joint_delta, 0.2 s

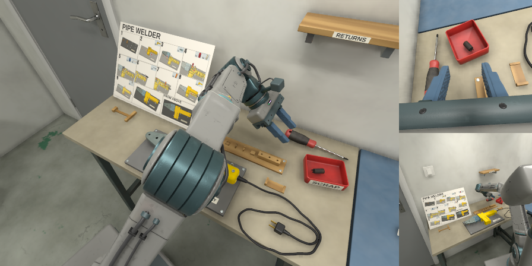R joints 21 35 46 80 -75 90 -62, 656 -94 111, 19 -76 -63, -98 -14 -12, 47. Torso joints 253. Camera 192 -193 567, 49 46 -74, 67 -74 -3

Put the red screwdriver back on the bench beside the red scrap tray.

R498481504497515515487500
